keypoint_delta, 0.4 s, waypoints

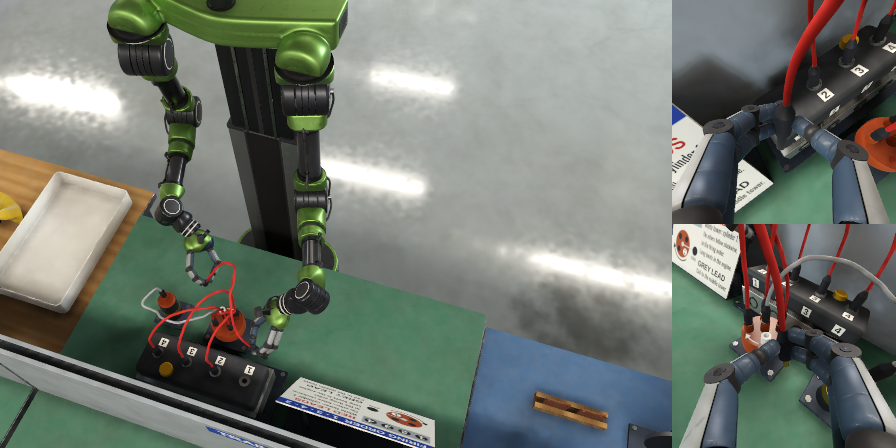R -396 1670 826, 22 39 -89, -90 -27 -34, 8, tips 0 -12 144, 12 12 146, -12 13 146. L -222 1619 593, -52 60 -60, -56 30 78, 15, tips 0 16 144, 12 -16 147, -12 -15 146. Base. Camera 1852, 0 85 52, 100 0 0

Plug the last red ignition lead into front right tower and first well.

R543532455491437477502449487t500523488i500475487m500478488 L488505448474439476463457501t500475487i500524489m500521490 B500500500
